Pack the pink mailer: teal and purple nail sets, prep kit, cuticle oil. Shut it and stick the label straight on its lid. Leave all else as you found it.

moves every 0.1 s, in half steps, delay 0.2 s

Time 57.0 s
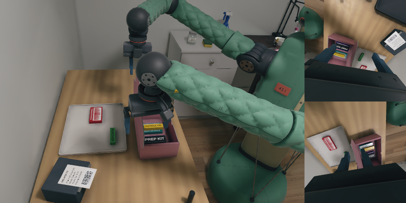C538 R491621448501600491599500511034e532576572 L503622368498600508403500476110e627598346

L503496500
hold
hold
hold
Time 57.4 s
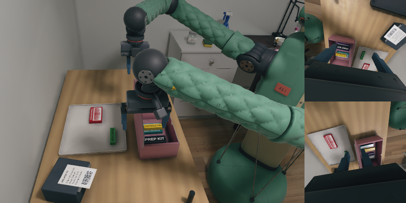C538 R489621448501600491599501516034e532576572 L502620369498600509401499484110e626597347

hold
L504496502
L507494502
hold
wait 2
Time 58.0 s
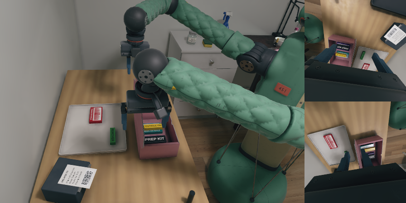C538 R489621448501600491599501516034e532576572 L502620369498600509401499484110e626597347

R503510500502500499492 L502512503499500498460
R506526501 L502526506499502498460
R504536499 L502538506500502500460
R504540499e488520491 L504540505500500500460
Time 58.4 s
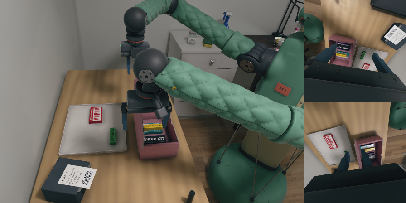C538 R489622448501600492599500516034e532576572 L502621369498600508401500484107e626597347

R503536498 L504536502500500500460
R503528498 L504528502500500500480
R504514499 L504516502
hold
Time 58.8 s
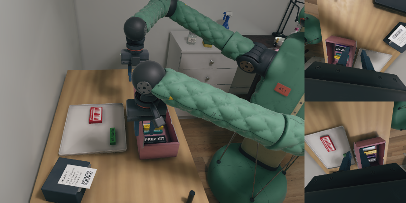C538 R489631448501600492599500516026e530580572 L502630370499600508401500485027e626602346

hold
hold
hold
hold
R503496500500500500474 L503496500500500500474
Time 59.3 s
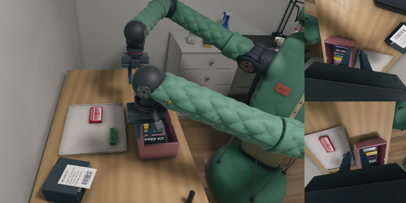C538 R489633448501600492599500516026e530581572 L502632370499600508401500485026e626604346

hold
hold
hold
hold
hold
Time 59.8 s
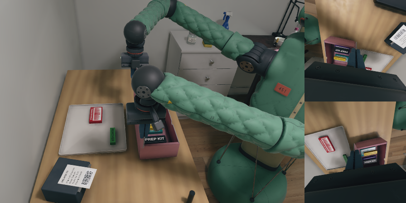C538 R489633448501600492599500516002e530581572 L502632370499600508401500484002e626604346

R506496501500502500500 L506496501500496500500
R507496500500508500500 L508496501500490500500
R513496500500518500500 L512496503500482500500e496502505
R516496501500528500500 L515496504500474500500e503502500
R518496501500534500500 L518496507500468500500e502506499
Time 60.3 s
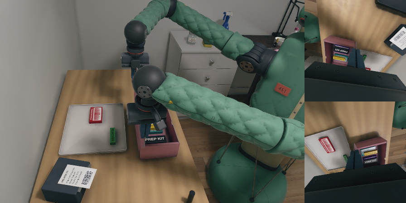C538 R490633448501600492599500512002e530580572 L503632370498600508402500479002e626604345

R520496500500536500500 L519498508500464500500e499508498
R520496497500536500500 L519498508500462500500
R519496496500538500500 L519498508500462500500
R521496494500538500500 L517496510500462500500
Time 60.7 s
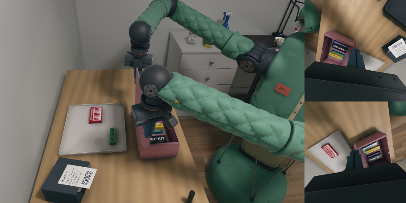C538 R493633448499600492599500487002e531580574 L506632371496600507410500457002e629604341

R521496494500538500500 L517496512500462500500
R520496493500536500500 L515496514500464500500
R518496491500538500500 L515498514500464500500e495502504
R518496491500538500500e494486482 L514498515500464500500e496500508
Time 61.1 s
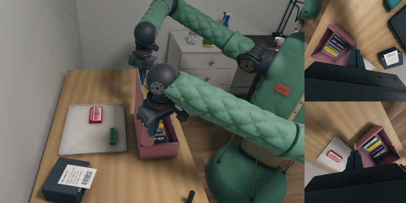C538 R497633447496600492592500460002e532578574 L509632373494600506426499433002e632604338

R517496490500536500500 L514496515500462500500e495502506
R516496488500536500500 L512498516500462500500e493504508
R515496486500536500500 L512496516502464499500
R515496486500538500500 L510496517502464499500
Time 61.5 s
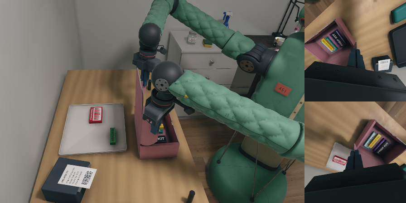C538 R500633445494600494578500437002e532575572 L511632376492600504447499415002e634604336

R515496486500538500500 L510496517500464500500
R514496485500538500500 L509496518500462500500
R512496486500536500500 L507496520500464500500
R511496484498536501500 L506498518500464500500
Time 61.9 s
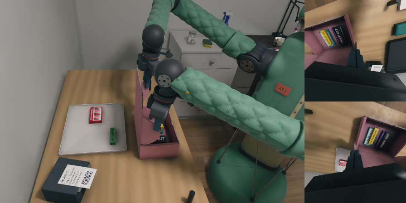C538 R502633442493600495557500418002e533570569 L513632379492600502472500404002e634603336

R512496483498536501500 L506498518501464502500e491496512
R514498482498538504500 L509500518501464504500e496500505
R516500485497536510500 L512502519500464510500
R520504487495530516500 L515506516500470517500
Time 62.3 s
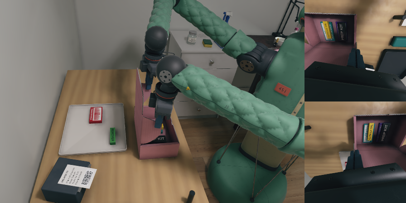C538 R504633439491600497532500405002e533565565 L514633383490600500499500400002e634602336

R526510491494524525500e500486487 L521510514498476524500
R529514496493516530500 L524516512497484530500
R528518501494508535500 L527520510496492535500
R527522502495502536500 L528522507495498536500
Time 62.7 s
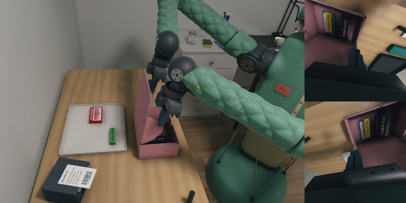C538 R508635437476597497511499401002e535560563 L517635386476597495520500402002e638604331

R527524502495500536500 L528526504495500536500
R525526504494500535500 L525526504495500534500
R522526503494500532500 L521526504494500532500
R520522503496500528500 L516520505496500528500e529532478
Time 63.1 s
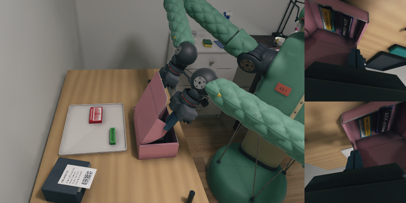C538 R513640437451587493510497400002e536557562 L522640388451587491522503403002e649610321

R514514502497500520500e489498476 L514514502497500520500
R508506501498498511500 L508506501498500511500e506518495
R506500501e490496483
R504504502500500500500 Le495516504
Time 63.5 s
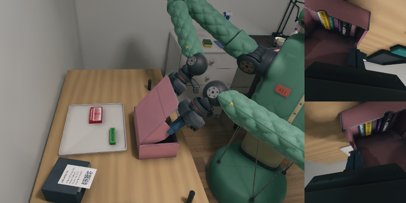C538 R516644438436576490510496401002e536556559 L525644388436576489522504402002e657616315

Re493494488 L503494500
Le494514502
Re490494487
Le494508505
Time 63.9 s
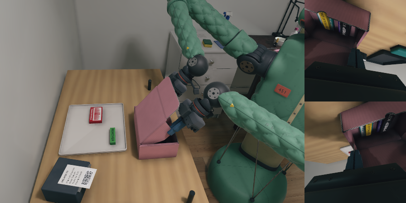C538 R517645438435576490510496401002e536556559 L525645388435576489522504402002e657617315

hold
hold
hold
hold
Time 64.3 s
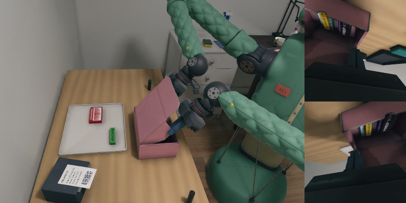C538 R517645438436576490510496401002e536556559 L525645388436576489522504402002e657617315

L503498500498500501524
hold
hold
hold
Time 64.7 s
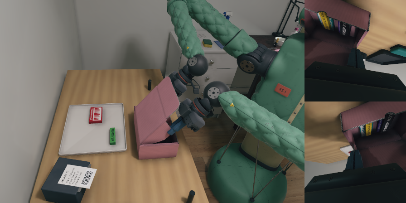C538 R517645438435576490510496401002e536556559 L525645388436576489522504402010e657616315

L510488500
L521474502
L532460506498504501500
L536452511496512501500
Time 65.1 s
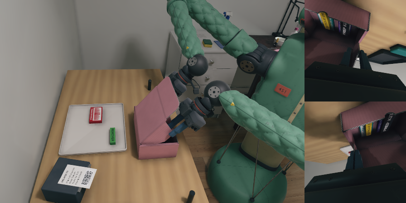C538 R517645438436576490510496401002e536556559 L526644388435575488522504402026e657616315

L532452513490520503500
L521460514485528504500
L512470516482534503500
L508474517482534503500e506482498
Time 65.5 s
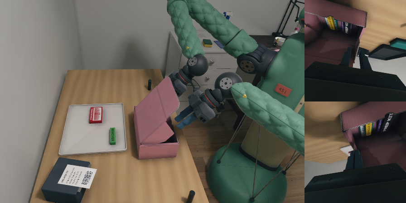C538 R517645438435576490510496401002e536556559 L532635391433574491511498401026e661611312

L506472515482534503500
L509470516484534505500
L511472514484534505500
L511472514482534503500
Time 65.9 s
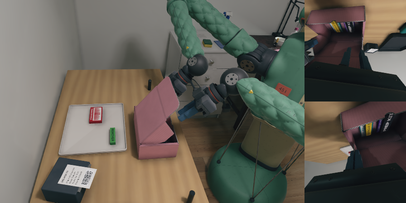C538 R517645438436576490510496401002e536555559 L533629394430572499486485402026e664606311

L510472517482534503500
L510474517484532505500
L510472517482534506500e504488499
L512472516482534503500e504486499
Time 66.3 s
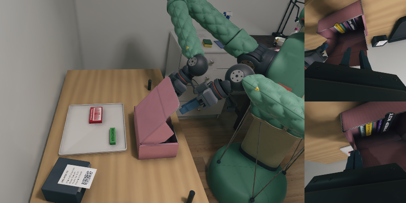C538 R517645438436576490510496401002e536555559 L535624397429570508463472411026e666603310

L512472516482534503500e503486500
L509474516482534503500
L506472515482534506500
L505474516484534505500
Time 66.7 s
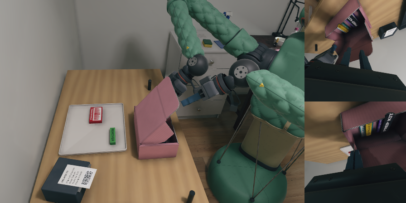C538 R517645438436576490510496401002e535555559 L537619401430570516444460428026e668599310

L499478516482534503500
L491480514482534503500
L487482512484534505500
L485482514484534505500
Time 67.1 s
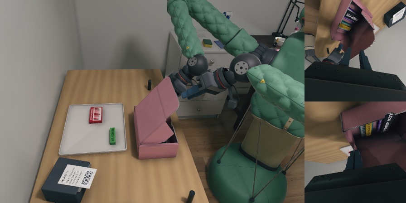C538 R517645438436576490510496401002e535555559 L537614404433571524429450450026e668597310

L485484514482532503500
L484484512484530505500e473498518
L481494514486526505500e470508517
L473514518491516502500e464518519
